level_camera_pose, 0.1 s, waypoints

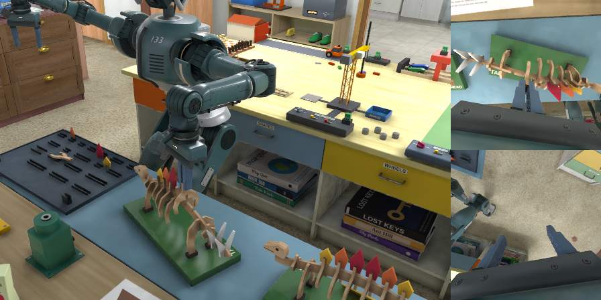R -763 465 1662, 0 100 0, -100 0 6, 78. L -80 559 839, 0 100 0, -61 0 79, 5. Base. Camera 745, 1 49 87, 100 -3 0
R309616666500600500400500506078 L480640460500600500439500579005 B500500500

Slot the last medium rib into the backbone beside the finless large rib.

R309616666501600499400501505078 L480641460500600500439500579000
